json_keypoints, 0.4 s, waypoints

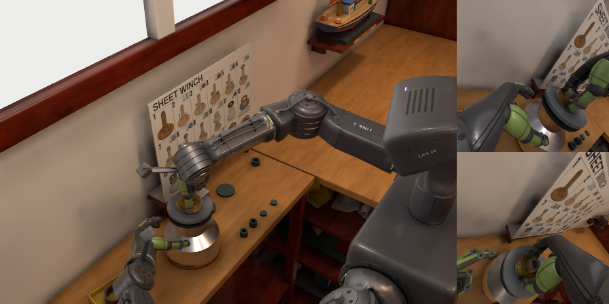R 539 25 174, 0 -1 -100, 67 -74 1, 50, tips 15 11 125, 24 76 125, 6 76 125, -10 40 66, -22 39 59. L 545 94 107, -11 -90 -42, -99 12 2, 88, tips 15 4 124, 24 -98 125, 6 -99 125, -10 -40 66, -22 -39 59. Base. Camera -53 669 979, 47 -64 -61, -81 -59 0
{"right": {"points": [539.1, 26.6, 293.6, 515.3, 51.0, 173.3, 562.6, -0.7, 173.9], "thumb": [15.1, 11.1, 124.6], "index": [23.8, 76.0, 125.4], "middle": [6.2, 76.4, 125.3], "ring": [-9.8, 40.2, 65.8], "little": [-21.6, 38.9, 59.2]}, "left": {"points": [558.7, 201.8, 157.3, 491.5, 100.2, 107.6, 598.6, 87.5, 105.6], "thumb": [15.3, 4.5, 124.2], "index": [23.9, -98.0, 125.1], "middle": [6.4, -98.7, 125.3], "ring": [-9.8, -39.9, 65.8], "little": [-21.6, -38.8, 59.4]}, "base": [0.0, 0.0, 0.000]}

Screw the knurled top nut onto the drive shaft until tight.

{"right": {"points": [538.5, 27.5, 293.5, 520.3, 43.9, 173.3, 556.1, 8.0, 173.7], "thumb": [17.1, 42.5, 118.1], "index": [22.5, 60.4, 122.5], "middle": [6.2, 62.1, 121.0], "ring": [-9.8, 40.3, 61.1], "little": [-20.4, 40.1, 55.7]}, "left": {"points": [558.5, 202.0, 157.4, 491.1, 100.4, 107.7, 598.5, 87.8, 105.7], "thumb": [14.8, 5.0, 124.2], "index": [24.0, -98.8, 125.2], "middle": [6.4, -99.2, 125.3], "ring": [-9.9, -39.9, 65.7], "little": [-21.1, -39.3, 59.2]}, "base": [-0.1, -0.1, 0.000]}
